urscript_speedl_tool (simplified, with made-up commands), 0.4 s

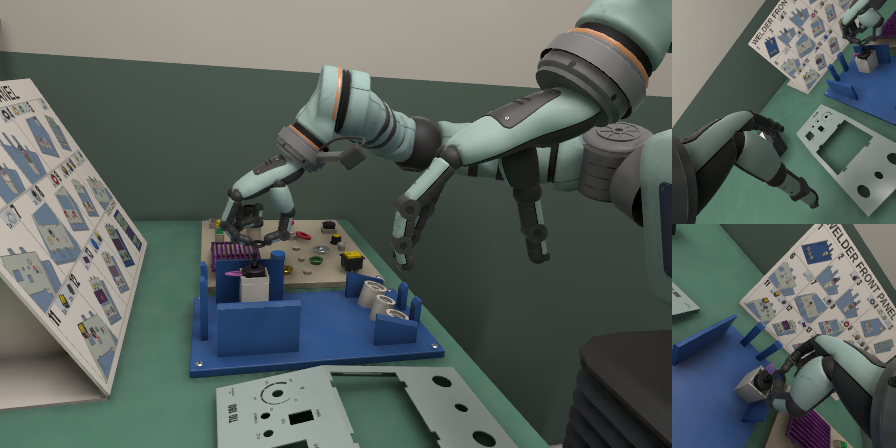R -84 209 571, 0 100 0, -97 0 -23, 7, tips 15 25 91, 15 51 92, 5 38 54. L 103 112 325, 1 100 0, 99 -1 14, 81, tips 13 10 103, 18 -89 104, 3 -90 105. Base. Camera 294, 2 29 96, 100 -7 0

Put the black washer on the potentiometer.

right: speedl(in_tool([0.007, 0.009, 0.002, 0.00, 0.00, -0.01]), a=5)
right: rq_move(255)
right: set_thumb([0.000, 0.000, 0.000])
right: set_index([0.000, 0.000, 0.000])
right: set_middle([0.000, 0.000, 0.000])
left: speedl(in_tool([0.000, 0.000, 0.000, 0.00, 0.00, 0.00]), a=5)
left: rq_move(0)
left: set_thumb([0.000, 0.000, 0.000])
left: set_index([0.000, 0.000, 0.000])
left: set_middle([0.000, 0.000, 0.000])
set_base([0.000, 0.000, 0.000])
